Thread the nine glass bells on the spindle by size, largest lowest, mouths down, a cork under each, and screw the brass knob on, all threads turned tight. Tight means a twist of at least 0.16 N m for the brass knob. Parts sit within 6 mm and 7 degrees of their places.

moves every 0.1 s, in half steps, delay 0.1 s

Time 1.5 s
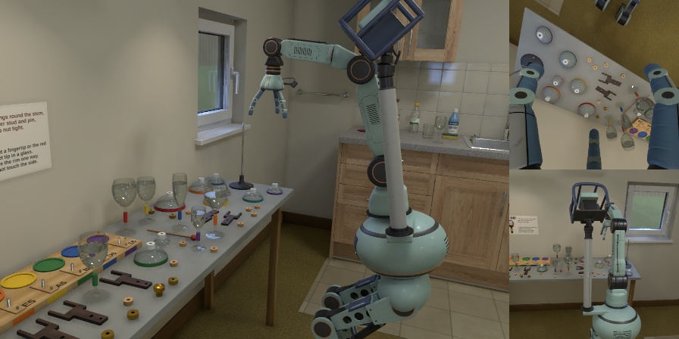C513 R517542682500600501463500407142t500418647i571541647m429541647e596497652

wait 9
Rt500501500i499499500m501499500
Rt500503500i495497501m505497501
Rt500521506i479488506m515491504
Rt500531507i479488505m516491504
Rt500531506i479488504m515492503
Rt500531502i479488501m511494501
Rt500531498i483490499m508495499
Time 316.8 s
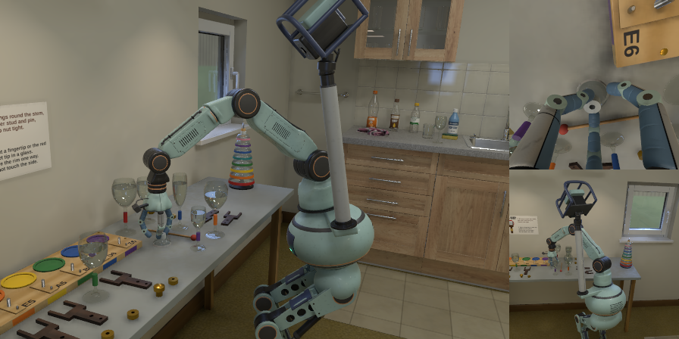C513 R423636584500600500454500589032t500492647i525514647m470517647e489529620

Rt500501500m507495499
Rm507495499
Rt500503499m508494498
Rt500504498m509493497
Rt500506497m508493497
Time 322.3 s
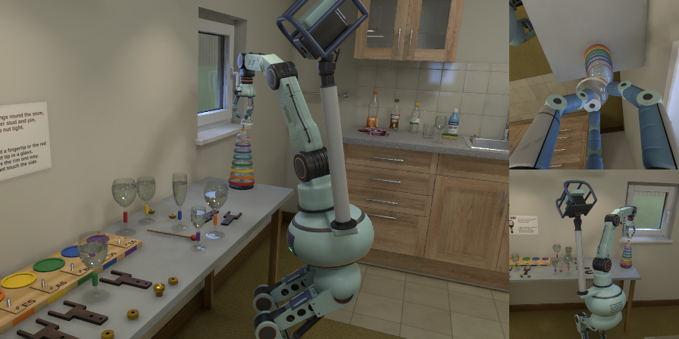C513 R490556763500600500455500589030t500491647i525514647m473516647e526506685

hold
hold
R492506503
R482512507
R480514509
R484510507503500500500
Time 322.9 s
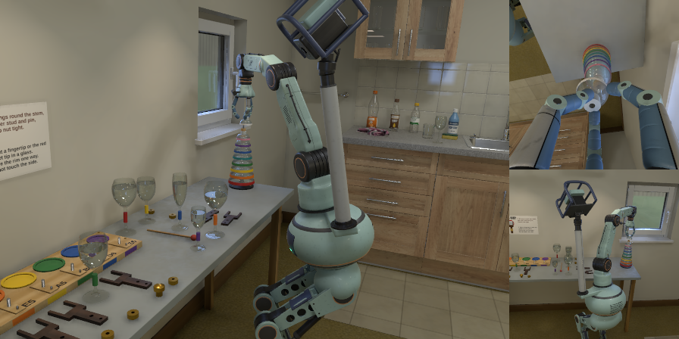C513 R488558764500600500455500589030t500491647i525514647m473516647e525508687

R492504503
R497502500
hold
hold
hold
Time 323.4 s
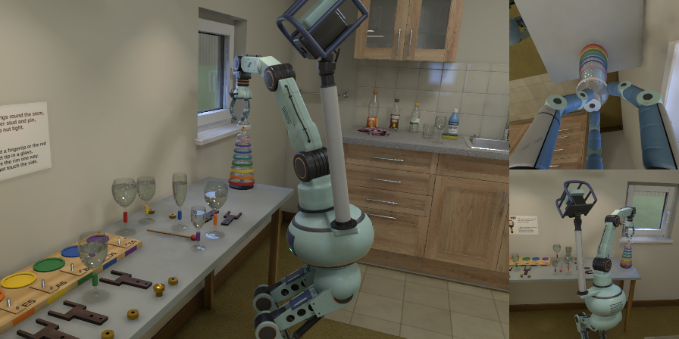C513 R486559765500600501455499589030t500491647i525514647m473516647e524508687

R500502500
R500504500
R500506500
R500508500
R500510500
R500512500
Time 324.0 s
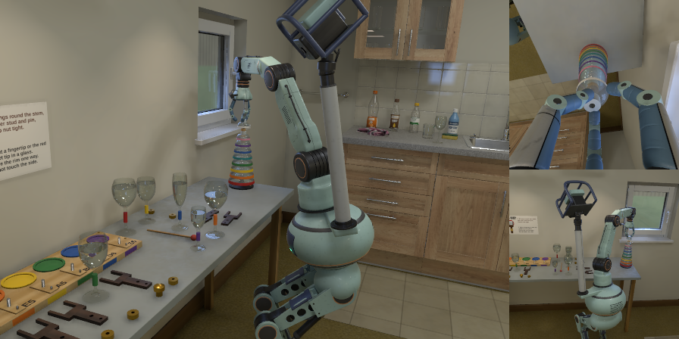C513 R486561765500600501454499589030t500491647i525514647m473516647e524508687

R500512500
R500510500
R500510500
hold
R500502500
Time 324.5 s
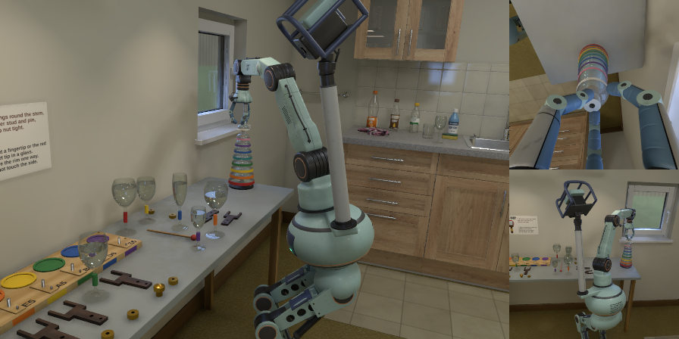C513 R486564765500600501454499589030t500491647i525514647m473516647e524508687

hold
hold
R500506500
R500514500
R500514500
R500512500
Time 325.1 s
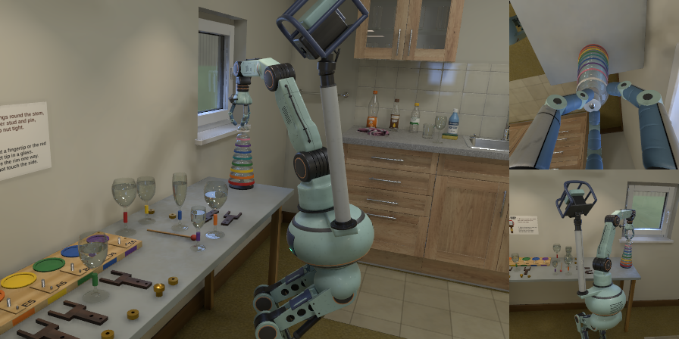C513 R486566765500600501454499589030t500491647i525514647m473516647e524508687

hold
hold
hold
Rt500502499m493504500
hold
Rt500503499m493504500
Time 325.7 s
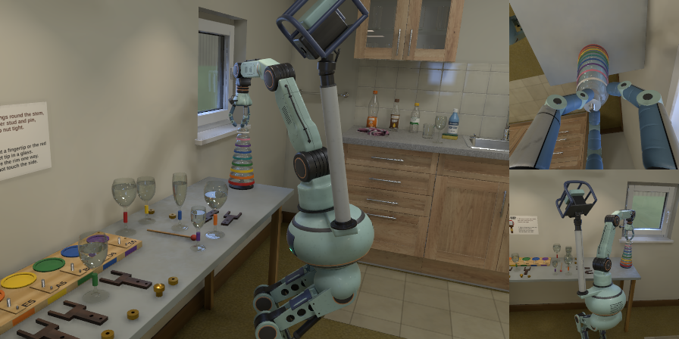C513 R486567765500600501454499589030t500491647i525514647m472517647e524508687

Rm493504500
Rt500503499
Rt500502499m498501500
Rt500501500
hold
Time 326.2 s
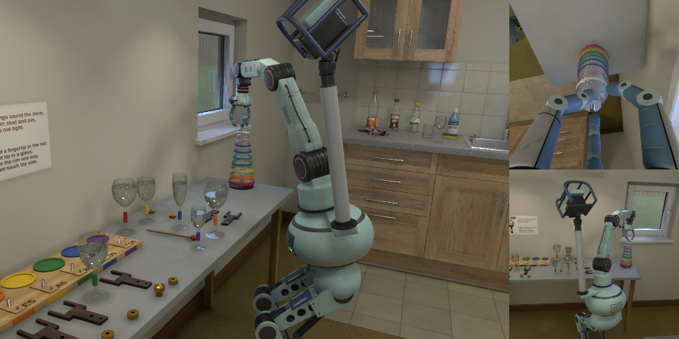C513 R486567765500600501454499589036t500493647i525514647m463522647e524508687

Rt500499500
hold
hold
Rt500500499
Rt500501499
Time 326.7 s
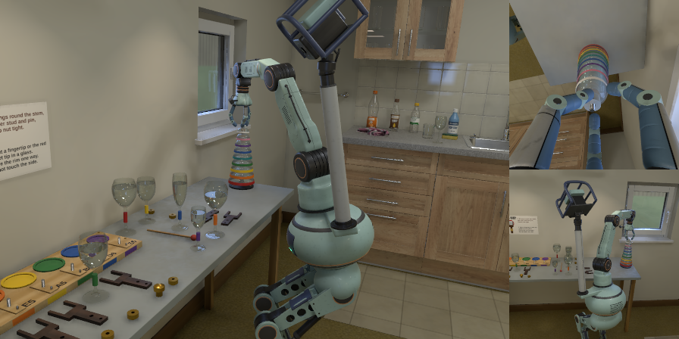C513 R486567765500600501454499589037t500491647i525514647m464522647e524508687

R501496499t500488500i499500500m512492499
R506474491t500474499i504502500m508495499
R510454479499500499500t500474499m506496499
R504456448497500494500t500486500i504502500
R491472418496500490500
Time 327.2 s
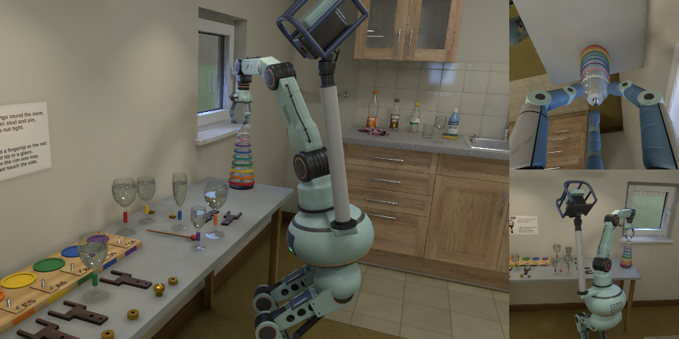C513 R487562763500600501454499589047t500470646i527515647m472517647e525507685

R484486400496498490500t500501501
R483496395496498490500
R483502398496496490500t500501500
R480504395494496492500
R480506395494494492500
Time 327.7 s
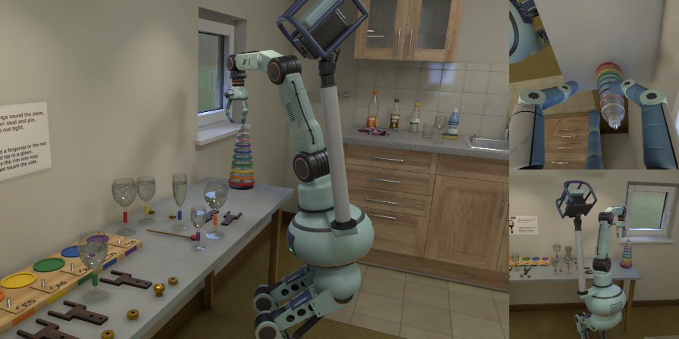C513 R484558738509600498453506588050t500466647i529516647m472516646e527500668

R480506395496494493500
R481508397497492494500
R481510397497492494500
R481510397496490496500
R480512398497488497500
